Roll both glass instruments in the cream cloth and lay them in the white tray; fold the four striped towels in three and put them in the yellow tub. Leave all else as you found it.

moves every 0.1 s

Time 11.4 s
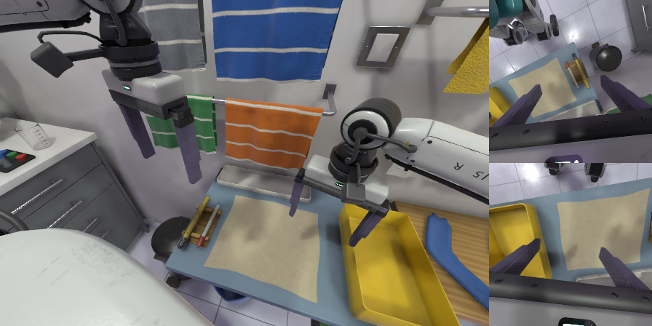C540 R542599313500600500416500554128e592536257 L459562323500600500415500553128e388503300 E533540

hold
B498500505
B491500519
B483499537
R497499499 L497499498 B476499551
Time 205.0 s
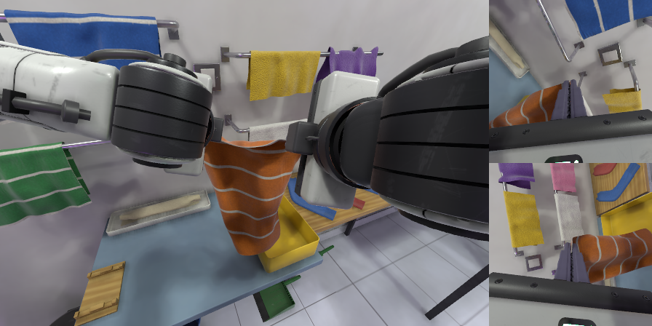C532 R519537332497542591486590458002e589530296 L472537348485540591514410542003e409496281 E500532

L499500500 B500500452
R499499500 B500500465
B500500480
R498500500 L499500500
L498500500
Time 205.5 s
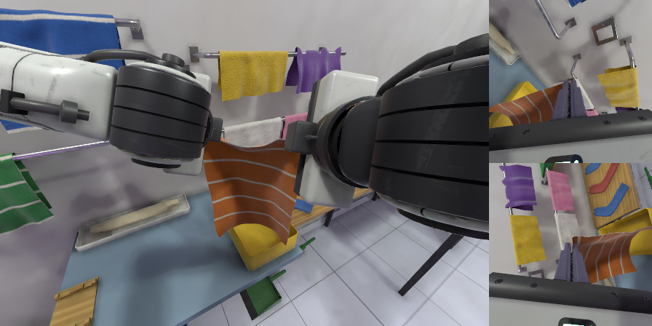C532 R519537332497542591486590458002e589529296 L472537348485539591514410541003e409496281 E500532

hold
hold
R500500500
R500500500500499500500
hold
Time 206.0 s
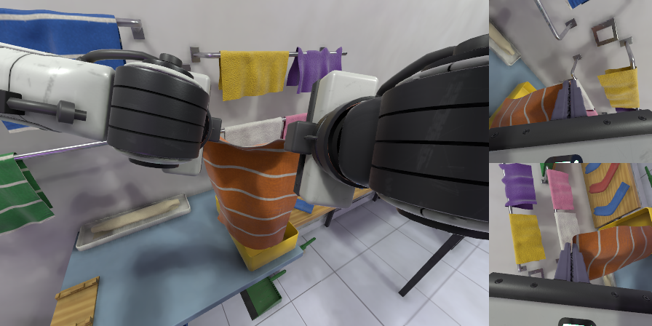C532 R519537332496542591486590458002e589529296 L471537348485539591514410541003e408496281 E500532

R500500500
hold
hold
hold
hold
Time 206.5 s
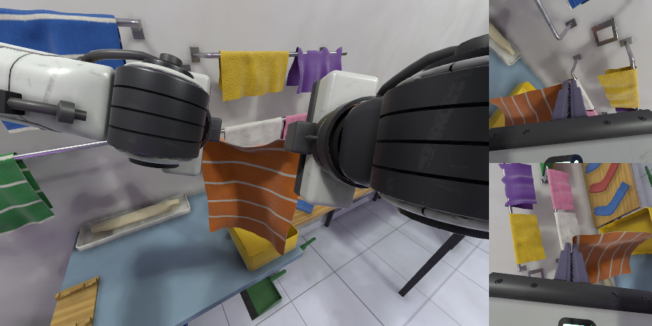C532 R519537332496542591486590458002e589530296 L472537348485539591514410541003e408496280 E500532

hold
hold
hold
hold
hold
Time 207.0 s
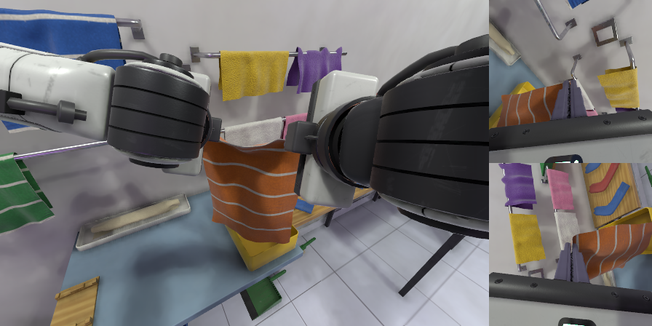C532 R519537332496542591486590458002e589530296 L472537348485539591514410541003e408496281 E500532

hold
hold
hold
hold
hold
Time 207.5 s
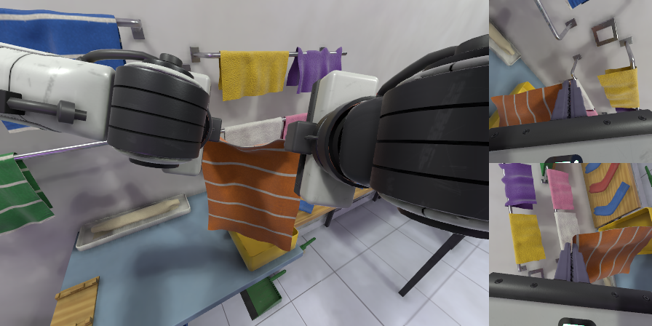C532 R519537332496542591486590458002e589530296 L472537348485539591514410541003e408496281 E500532

hold
hold
hold
hold
hold
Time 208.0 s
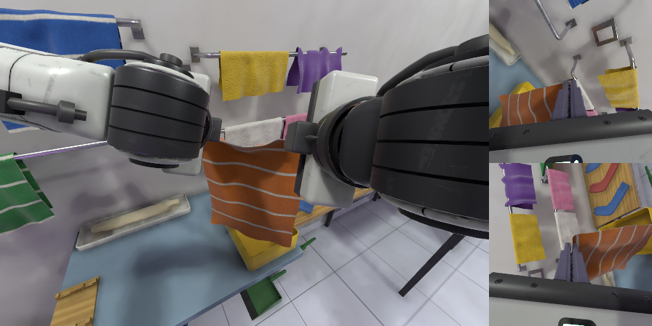C532 R519537332496542591486590458002e589530296 L472537348485539591514410541003e408496281 E500532

hold
hold
hold
hold
hold
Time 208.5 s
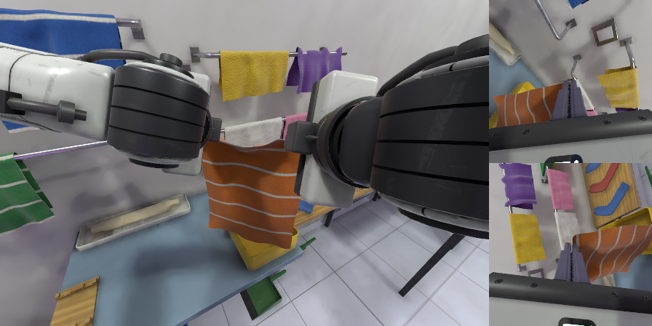C532 R519537332496542591486590458002e589530296 L472537348485539591514410541003e408496281 E500532

hold
hold
hold
hold
hold
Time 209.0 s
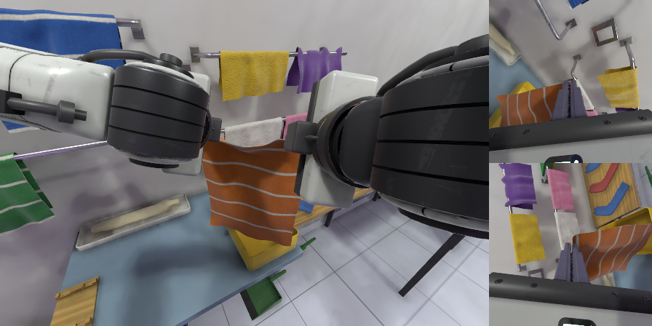C532 R519537332496542591486590458002e589530296 L472537348485539591514410541003e408496281 E500532

hold
hold
hold
hold
hold
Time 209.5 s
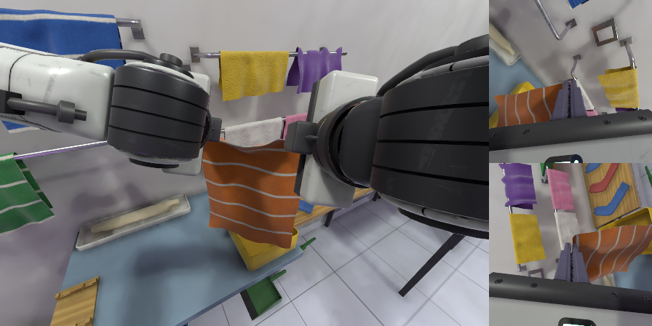C532 R519537332496542591486590458002e589530296 L472537348485539591514410541003e408496281 E500532

hold
hold
hold
hold
hold
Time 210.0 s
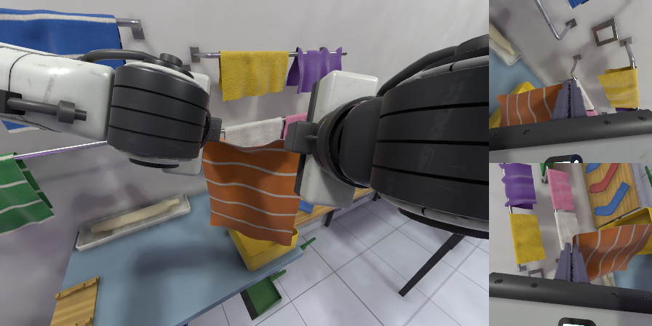C532 R519537332496542591486590458002e589530296 L472537348485539591514410541003e408496281 E500532

hold
hold
hold
hold
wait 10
L500500501
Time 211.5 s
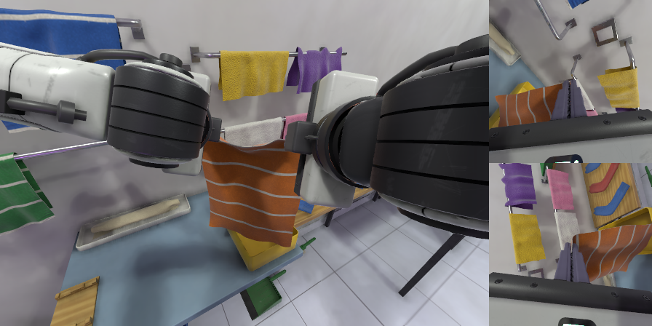C532 R519537332496542591486590458002e589530296 L472537348485539591514410541003e408496281 E500532

R500500501500501500500e501492498 L500500503500501500500
R499500502500502500500e500488498 L500500505500502500500
R499500502500502500500e498489498 L500500506500502500500
R499500502499503500500e497491500 L501500507500503500500
R500500503499504500500e495490500 L502500509500504500500
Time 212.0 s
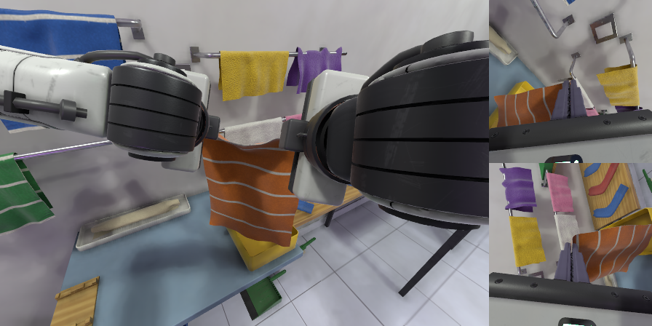C532 R519537334501542591484589458002e589525295 L472538351489539591516410541003e406497281 E500532

R499500505500505500500e492491501 L502500513499505500500
R499500506500506501500e489490501 L503500517499507501500
R499500508499508501500e487484500 L504500522500509501500
R499501509499510500500e484480500 L506500525500510500500
R499501510499511500500e483479499 L507501526499510500500
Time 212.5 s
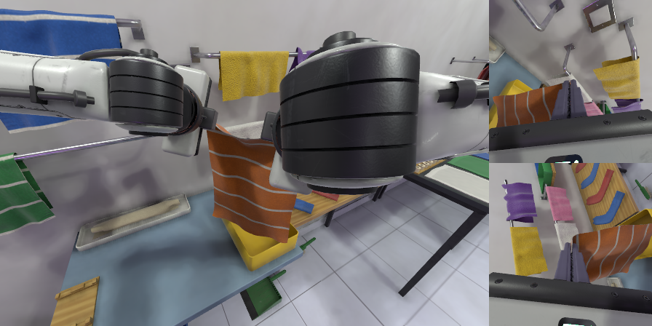C532 R518538337512543589479589460002e582517296 L474538361500541591522411540003e401501281 E500532

R499501510500510500500e483481498 L508500526499511500500
R499501509500510501500e482482497 L510501526499511500500
R499501510499511501500e481483497 L511500526500512500500
R500501510499512501500e480485498 L513501525500512501500
R500501510499511500500e480487498 L513501525499512501500
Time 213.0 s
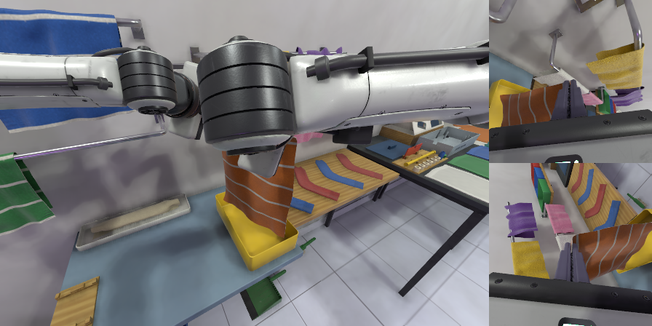C532 R518538343532544584469588465002e572508294 L480538377521543588531412535003e399507283 E500532

R500502511498511501500e481487497 L515501525499511501500
R500502513498511502500e482488496 L516501526499511501500
R501502513499510502500e482489496 L517503527499511501500
R501503513499510502500e482491496 L518503527499511501500
R502504513499510502500e482492496 L519504525499511502500
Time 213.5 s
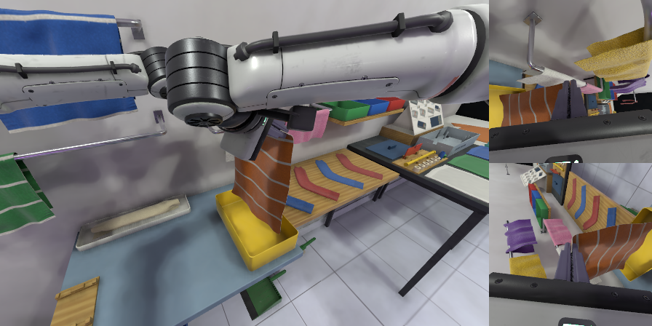C532 R518540350547548574459586470002e562501292 L489540392537546581540414531003e405510288 E500532

R504505512499510502500e483493496 L520504522500511502500
R506506509499510502500e485493496 L521505518500511501500
R508507507499509502500e488494496 L520507514499510501500
R511511507499506502500e498495496 L519511511499506502500
R515516508498502502500e507496497 L518516509499502503500
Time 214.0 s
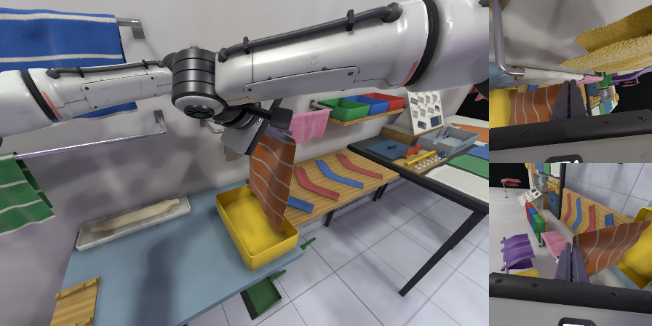C532 R523544355557551565452584475002e555498290 L500544400548549573547416525003e416517295 E500532

R515521507499500502500e510496497 L515521507499500503500
R512523505499499502500e507497498 L510524505
R506522503499500502500e505501501 L505521504500500501500
R503518502 L503518502500500502500
R502514501499500501500 L502514501
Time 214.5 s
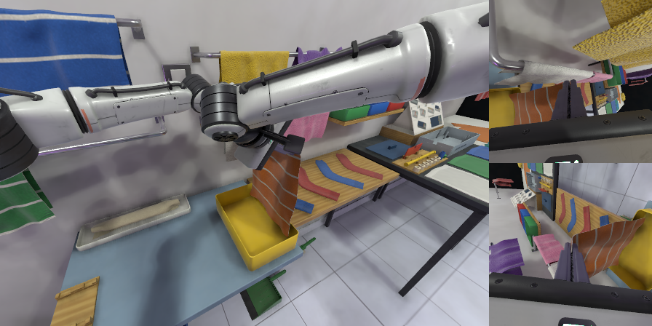C532 R527556358555554564450583474002e558498290 L504555402546551572550418526003e422521298 E500532

R501510501 L502511500
R501507501 L501508500
R500507500 L500506500
R500505500 L500505500
R500504500 L500503500499500501500
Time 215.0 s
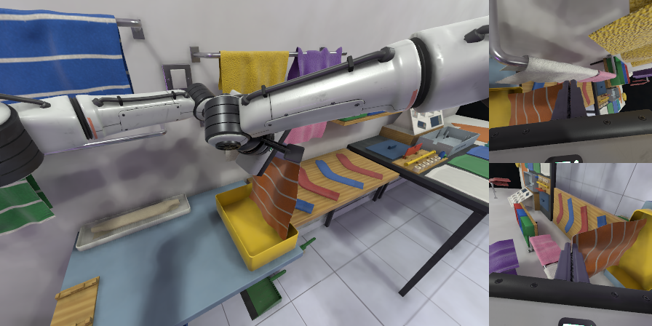C532 R528559358555554564450582473002e559500291 L504559403546552572551418526003e422523299 E500532

hold
L500500500500500500500
hold
hold
hold
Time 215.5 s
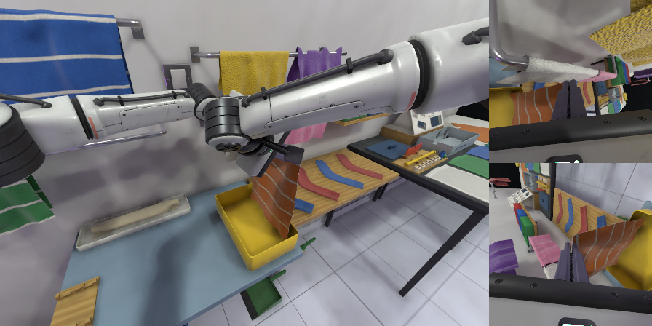C532 R528560358555554564450582473002e559500292 L504559403546552572551418527003e422523299 E500532

hold
hold
hold
hold
hold
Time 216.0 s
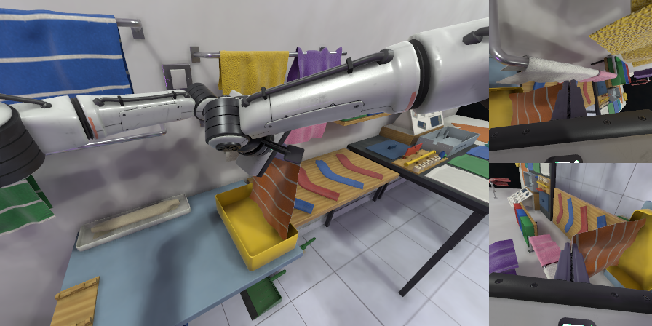C532 R528559358555554564450582473002e559500292 L504559403546552572551418527003e422523299 E500532

hold
hold
R499501499 L499502499
R499503498 L498503498
R496506496 L496506496
R494508495500500501500 L494509494
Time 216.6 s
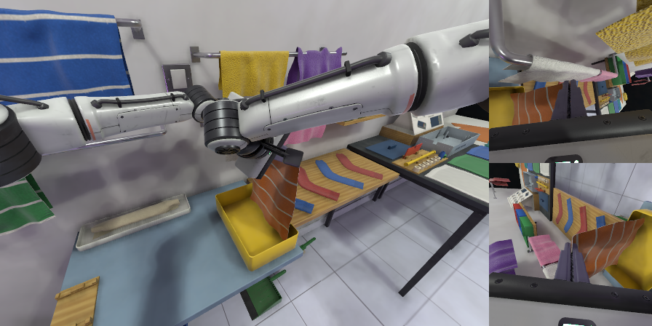C532 R527561357555554564450582473002e558501292 L503561402546552572551418527003e421523298 E500532

R489511492 L489512492
R485513490500500501500 L485513490499500501500
R482515489 L482515489
R481515489499500502500e484505502 L482515489499500502500e483498494
R483516490 L483516491
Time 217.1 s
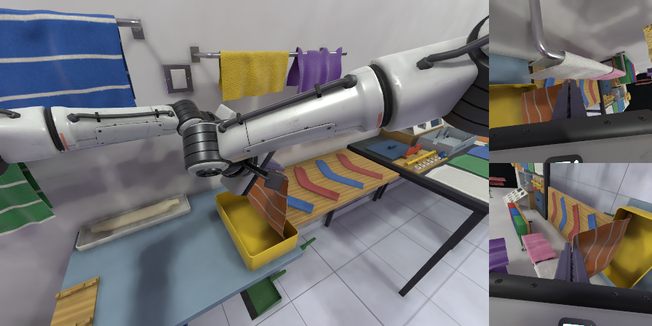C532 R519568352553556564448581473002e552504293 L495568396545553572552419528003e412523296 E500532

R485517492499500502500 L485517492499500501500
R485519493 L486519492499500502500
R486519493499500501500 L486519493499500502500
R486519492499500501500 L485519492
R485518492499500502500 L485519492499500501500
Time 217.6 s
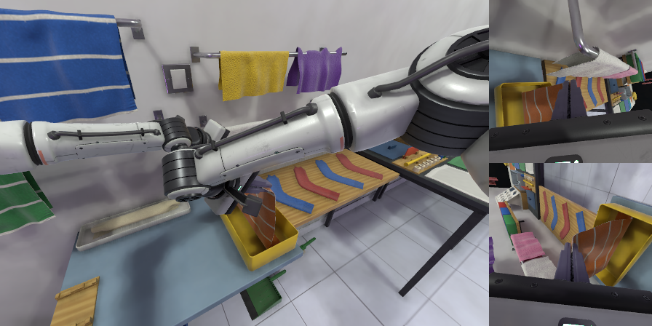C532 R511578347552558562446579472002e544509295 L487578392544555571554421529003e404526293 E500532

R484518492 L485519492499500502500
R485519492499500502500 L485519492499500502500
R485519492e486509500 L485519492
R485517492 L485518493499500501500
R487514494500499501500 L488514494
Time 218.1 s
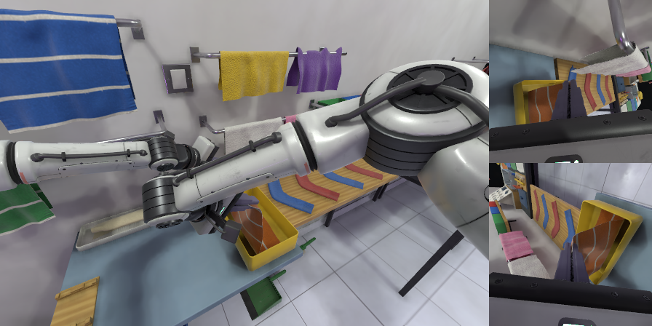C532 R502588343551560562444577470002e536516296 L479588388542557570556423530003e398531291 E500532

R491511496 L491511495499500501500
R495507497499500501500 L495507497
R497504498 L496504499500500501500
hold
hold
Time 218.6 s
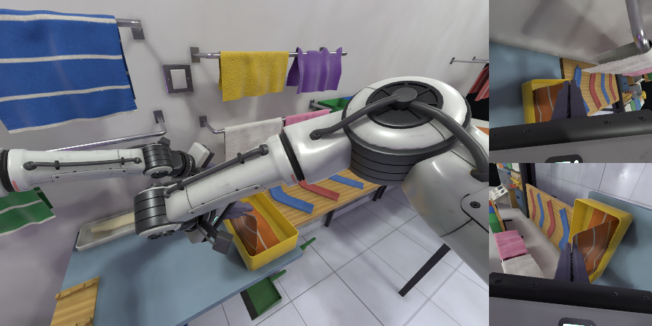C532 R500592341550561561443577470002e534518296 L476592386541558570557423530003e395532290 E500532

hold
hold
hold
hold
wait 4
R501501500 L501501500
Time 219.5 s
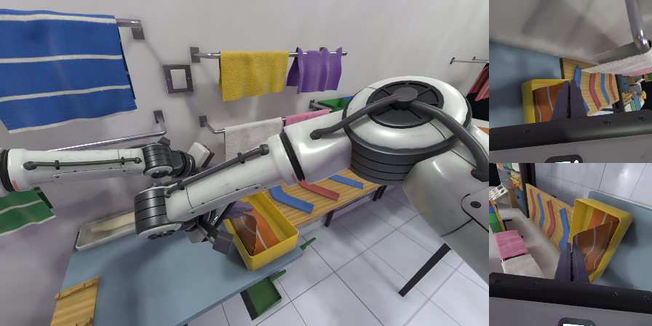C532 R500592341550561561443577470002e534518296 L476592386541558570557423530003e395532290 E500532

R502503501 L502503500
R505508503500500501500 L505507502
R509513505 L508512505500500501500
R512517506499500501500 L512516507499500502500
R514518507499500502500 L515518507e519506511
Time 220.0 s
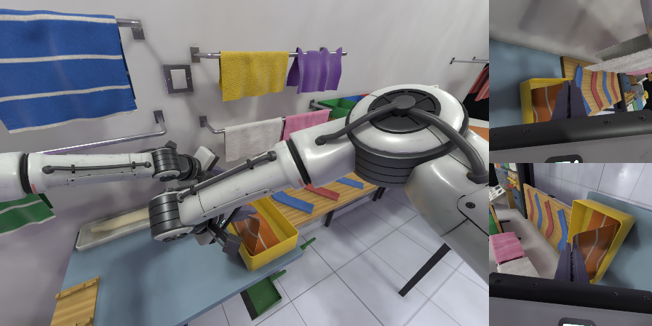C532 R503597343549562561442576470002e537520297 L479597388541559570558424531003e400535292 E500532

R515518508 L516519507499500501500
R516517508499500501500 L516517508500500501500
R516517508499500501500e511504504 L516516508500500502500
R517517509499500502500 L516517508
R517517509 L517517509499500501500
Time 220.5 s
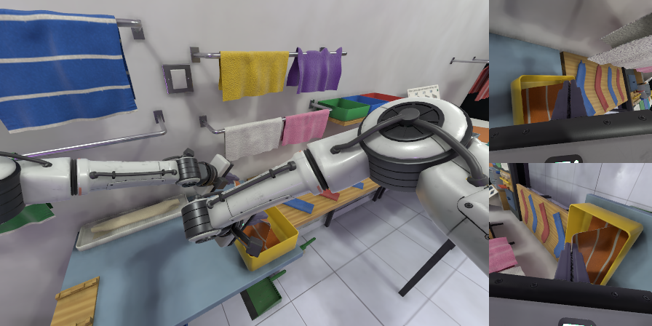C532 R512606348547564560440574468002e544524300 L488606393539561569560426532003e410540298 E500532

R516518508 L517518509499500501500
R516517508500500501500 L516517508
R516517508499500502500 L516517508500500501500
R517516509499500502500 L516516509499500502500
R516516509 L517516508
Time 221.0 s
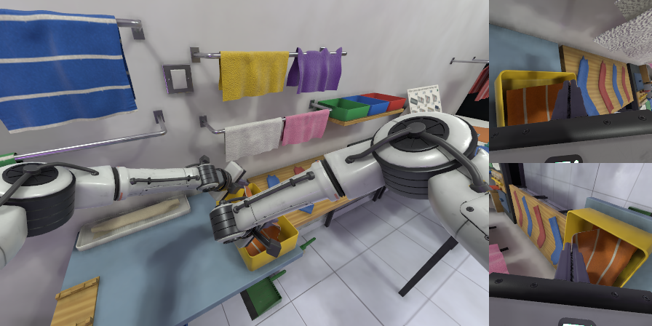C532 R521616353546566559438572468002e551528302 L497616397538563568561428533003e424545301 E500532

R514515508500500501500 L515515507
R512512506500500501500 L511513506500500501500
R508508503499500501500e512507501 L507507505
R504503502e510508501 L504503502
Re505506501
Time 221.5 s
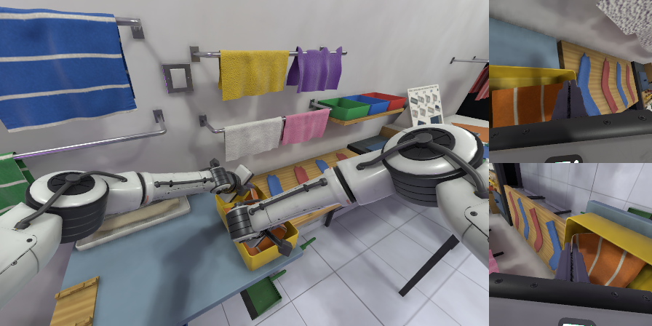C532 R526621356545567559437570467002e556532303 L503621400537564567562429533003e432549302 E500532

hold
hold
hold
hold
R499502499 L499502500
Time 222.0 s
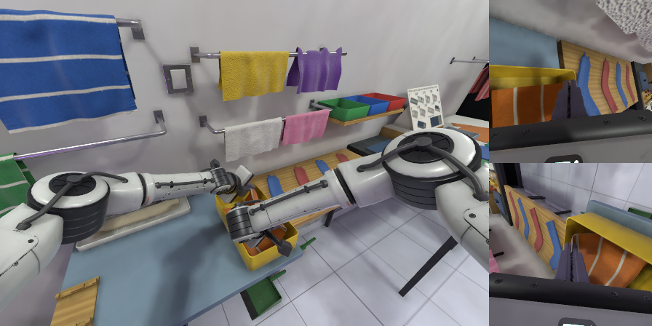C532 R526621356545567559437571467002e557533303 L503621400537564567562429533003e432550302 E500532

R498504499 L497504500499500501500
R494508497500500501500 L494508498499500502500
R490510495499500502500 L491510495499500502500
R487510493 L488510494
R486508493 L486508493499500501500
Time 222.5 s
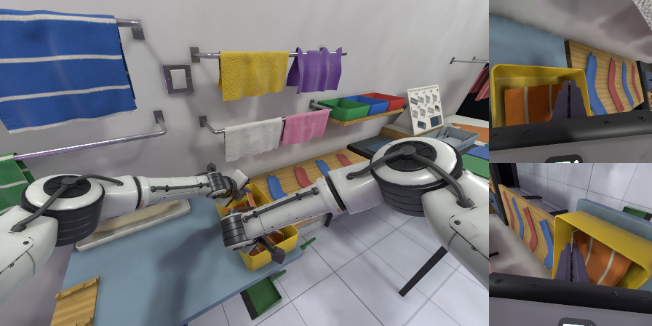C532 R522626353544569558436569466002e554536303 L498626398536566567564431534003e430551302 E500532

R485507493500500501500 L485507492499500502500
R485507492499500502500 L485506492
R486507492 L486507492499500501500
R486508493499499501500 L486508492499500501500
R486508493499499502500e489505499 L486509493499500502500
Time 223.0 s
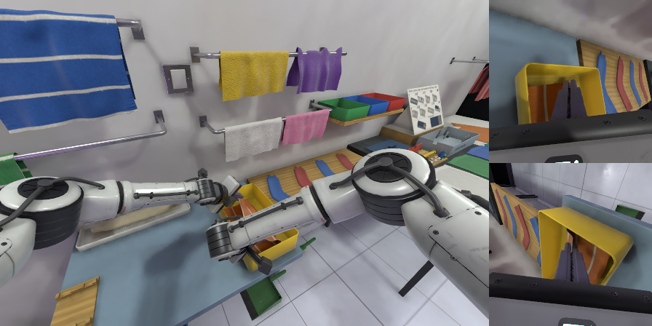C532 R515630350542570557435567465002e548541303 L491629394534567566565433535003e422551301 E500532

R487508493499500502500e491504499 L487509493499500502500
R491506495e493504500 L491506495499500502500
R495503497500500501500 L495503498
L499501499
hold
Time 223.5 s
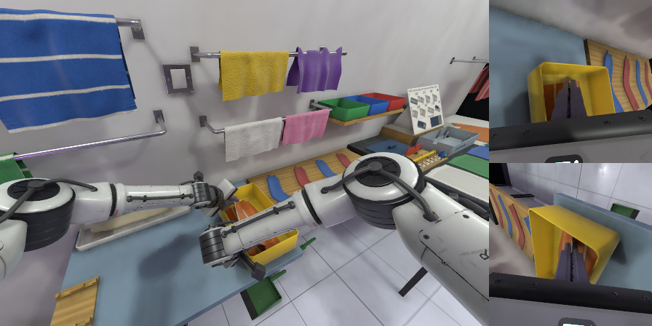C532 R510632347541572557433566465002e545542303 L487632392532569565567435536003e419551300 E500532

hold
hold
R501500501500500500514 L501499500500500500513
hold
R501499501 L502498501
R502498501 L502498501
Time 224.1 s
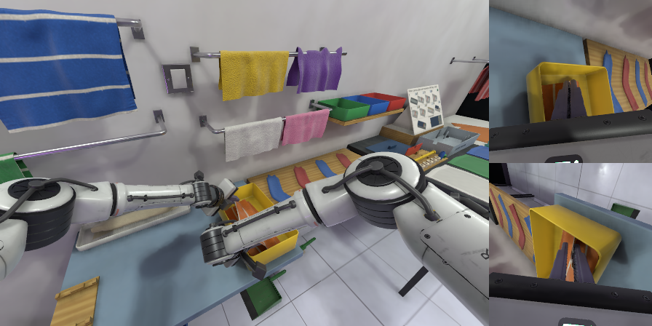C532 R511632348540571557433566465016e546542303 L487631392532569565567435536009e419551300 E500532

R502498501 L502498501
R502497501 L502498501
R499495499 L499495500
R495493497 L495493498
R492490496 L492490496e489491498
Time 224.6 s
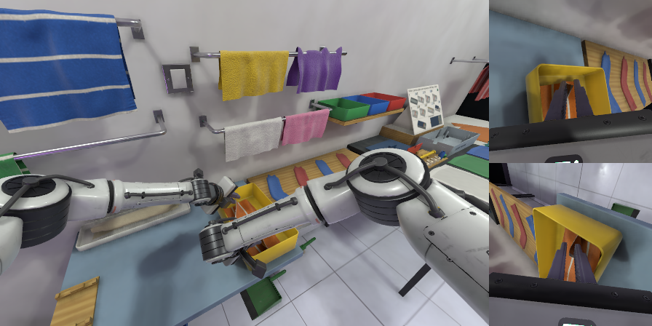C532 R510629347540572557433566465016e546540303 L487629392532569565567435536016e418550300 E500532

R490488495 L490488495e488488498
R489487494 L489487495e487486497
R489485494 L489486494e484489495
R488484495502496497500 L488485494502496497500e481497494
R487483495504492494500 L486483494504492494500e476504491
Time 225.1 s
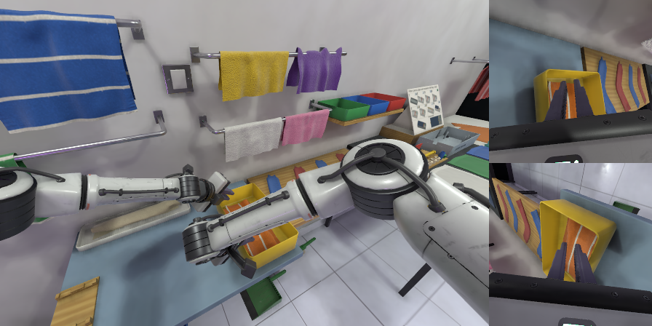C532 R504621344540569560437568463016e542536302 L480621389531566568563432537016e410545298 E500532

R487483494504491493500 L483483491505491493500e472509488
R488481493504491494500 L479481488505491494500e468509484
R488481490505490494500 L476480482505491494500
R488481487505490493500 L473480476505490493500
R489482486504492493500 L471482472505491493500
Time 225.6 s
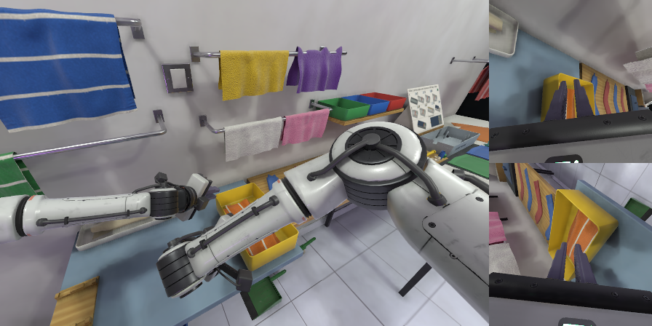C532 R497610339536559573453579460016e536530300 L468610379526556579547421540016e392549288 E500532

R490483486504493494500 L471483472504492494500
R493486488503494496500e491488495 L476486476503494496500
R495490490502495497500 L482490481502496497500
R497495495 L490495490
R499499499 L497500497500499500500
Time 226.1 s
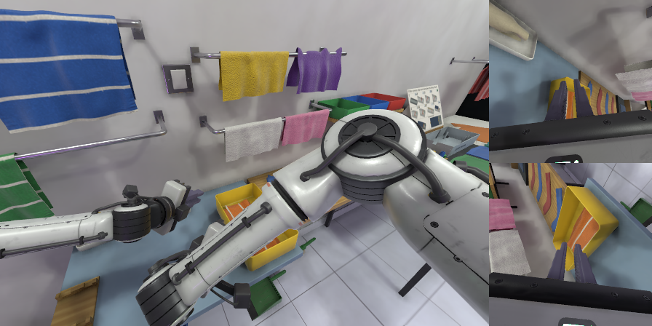C532 R494605334533554578461583459016e531526297 L458605369522551583539417540016e380551277 E500532

R500500501500500500500
hold
hold
Re504508503
R500500500e509516506
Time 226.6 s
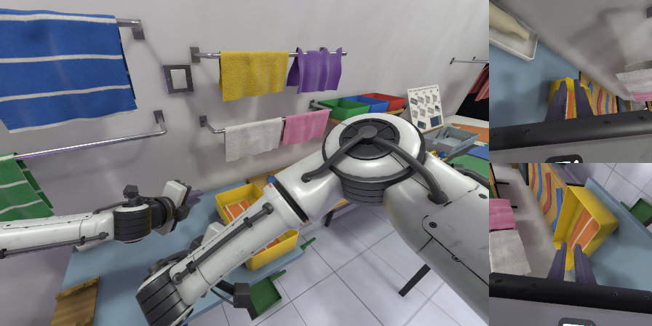C532 R494605334533554578461583459016e532527298 L458605369522551583539417540016e380551277 E500532

Re509517506 L500500500
hold
hold
hold
hold
B500500502
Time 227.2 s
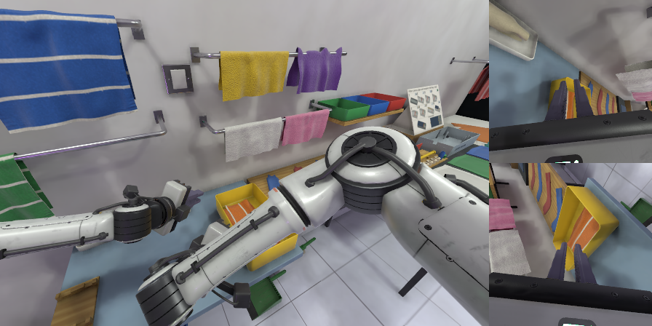C532 R494605334533554578461583459016e534531299 L458605369522551583539417540016e380551277 E500532

B500500508
B500500519
L499500500 B500500531
R499500500 B500500542
B500500551
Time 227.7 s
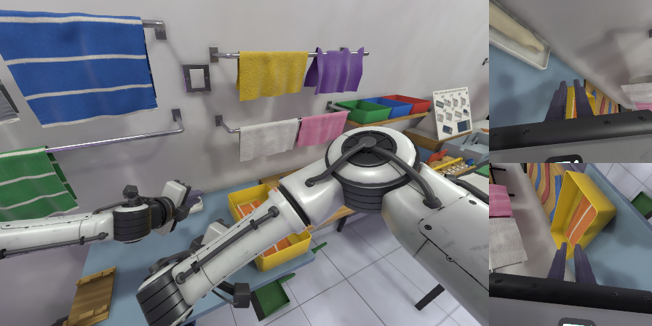C532 R494605334533554578461583459016e534531299 L458605369522551583539417540016e380551277 E500532

L499500499 B500500559
R499500499 B500500566
B500500571
L499500500 B500500575
B500500577
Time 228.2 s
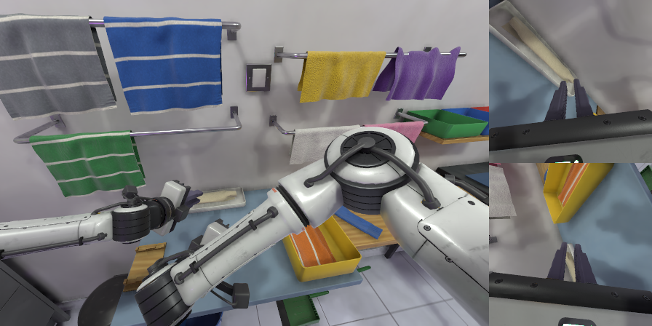C532 R494605333533554578461583459016e534531299 L457605368522551583539417540016e380551276 E500532

B500500578
B500500576
B500500573
B500500568
B500500561
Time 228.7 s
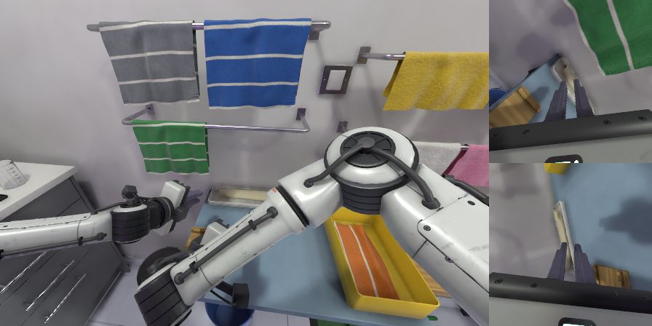C532 R494605333533553578461583459016e534531299 L457605368522551583539417540016e380551276 E500532

L501500500 B500500553
B500500545
B500500535
R501500501 L501500500 B500500524
B500500513
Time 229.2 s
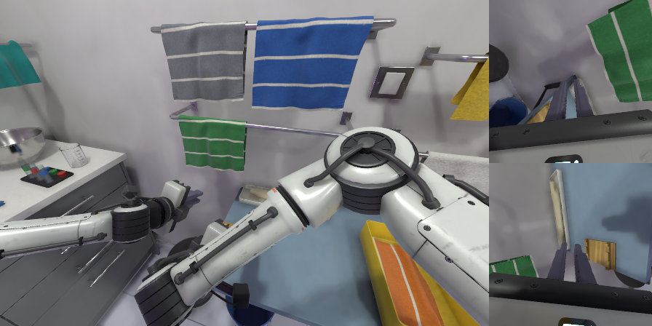C532 R494605334533553578461583459016e534531299 L457605368522551583539417540016e380551276 E500532

R502500500 L502500501
hold
hold
hold
hold
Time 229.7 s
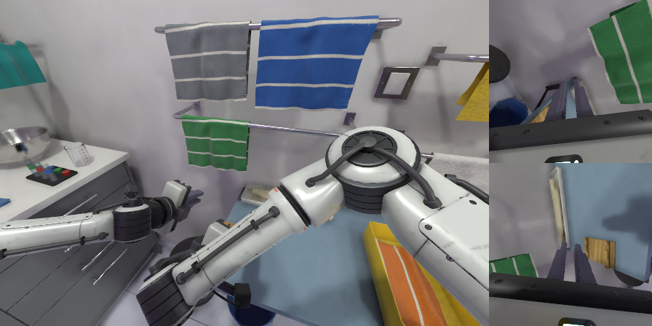C532 R494605334533553578461583459016e535531299 L458605369522551583539417540016e380551277 E500532

R500498504502499499540 L499498502502499499540
R500496509505497497540 L498496504505497497540
R500493513508496495540 L497494506508496495540
R499491516511495494540 L497492508510495493540
R499490519512494493540 L496491509512494493540
